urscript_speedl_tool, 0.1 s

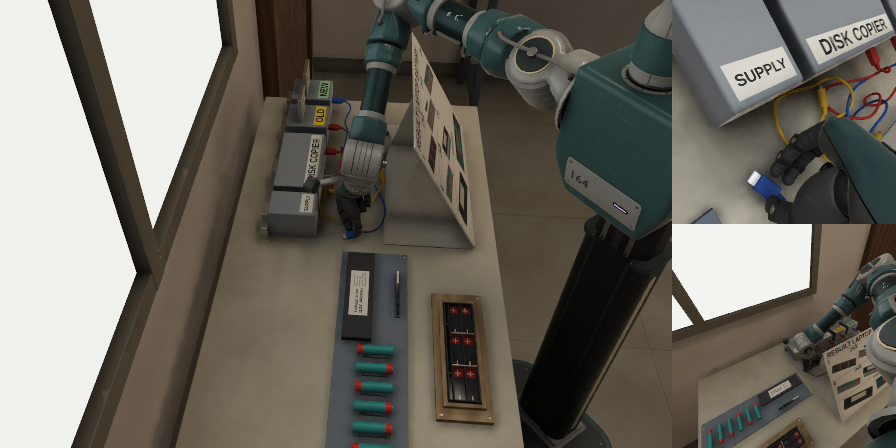R 45 993 972, 19 95 -26, -31 31 90, 16, tips 15 31 124, 24 62 125, 6 62 125, -10 40 66, -21 39 60. Base. Camera 1012, 0 71 70, 100 -1 0

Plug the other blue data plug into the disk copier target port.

speedl(in_tool([0.004, -0.009, 0.010, -0.53, 0.00, 0.05]), a=5)
rq_move(210)
set_thumb([0.000, 0.000, 0.000])
set_index([0.000, 0.011, 0.008])
set_middle([0.000, 0.000, 0.000])
set_ring([0.000, 0.000, 0.000])
set_little([0.000, 0.000, 0.000])
set_base([0.000, 0.000, 0.00])
